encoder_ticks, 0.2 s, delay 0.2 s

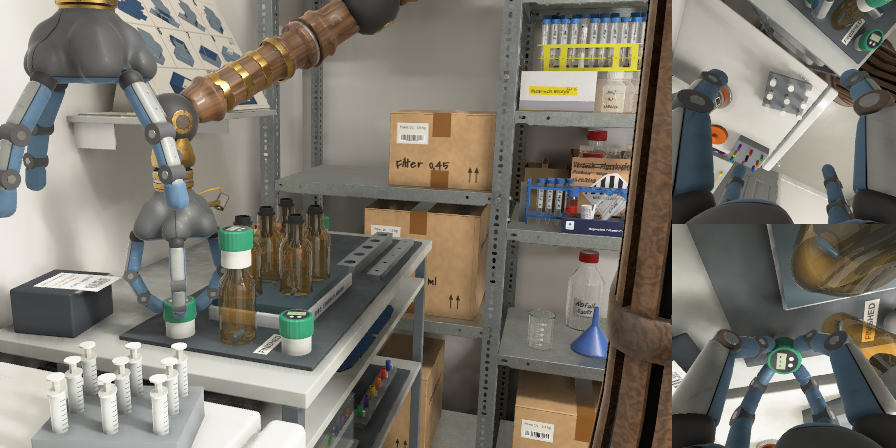R joints -12 57 -98 50 67 -64 -64, 601 211 62, 0 0 -100, -69 72 0, 44, tips 0 -31 178, 31 0 178, 0 33 178, -32 -1 178. L joints 94 58 -102 122 56 -98 118, 477 452 291, 0 0 -100, -1 -100 0, 195, tips 0 110 179, 110 0 179, 0 -110 179, -110 0 179. Torso joints 673. Base. Camera -71 910 398, 48 -85 -22, -87 -49 1
1907,2696,938,2614,2815,1320,1319,44,0,-31,178,31,0,178,0,33,178,-32,-1,178,3118,2705,888,3433,2691,938,3394,195,0,110,179,110,0,179,0,-110,179,-110,0,179,673,0,0,2048

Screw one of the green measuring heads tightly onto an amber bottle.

1953,2732,908,2704,2826,1294,1269,29,0,-13,169,5,0,164,0,6,164,-6,0,165,3118,2705,888,3434,2690,938,3395,195,0,110,179,110,0,179,0,-110,179,-110,0,179,673,0,0,2048
